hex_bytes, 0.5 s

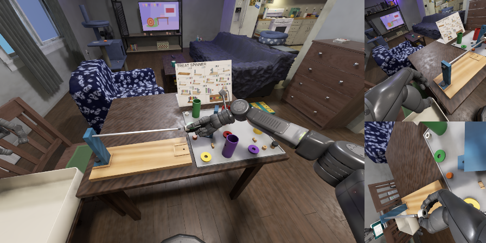R 24 402 402, -93 1 -36, -17 87 47, 18, tips 15 31 124, 23 64 125, 6 64 124, -10 43 56, -22 41 51. L -493 303 235, 35 94 -3, -9 0 -100, 26, tips 15 -26 124, 24 -67 126, 6 -67 126, -10 -41 66, -21 -39 60. Base. Head 6 37. Camera 578, -1 67 74, 100 1 0

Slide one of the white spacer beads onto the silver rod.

8087D488C8058857EDF87800800800800800800800800800800800800800800800800800800800800800BA8800800800800800800800800800800800800800800800800800800800800
